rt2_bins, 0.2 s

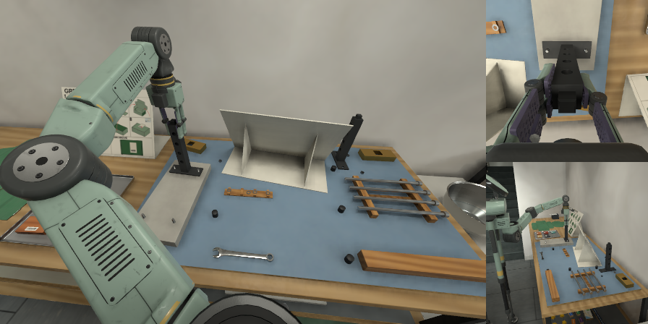R 766 245 231, 0 0 -100, 14 99 0, 30. Base. Camera 241 3 556, 75 3 -66, 3 -100 0

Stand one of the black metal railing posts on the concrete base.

0 128 128 125 128 128 128 255 128 128 128
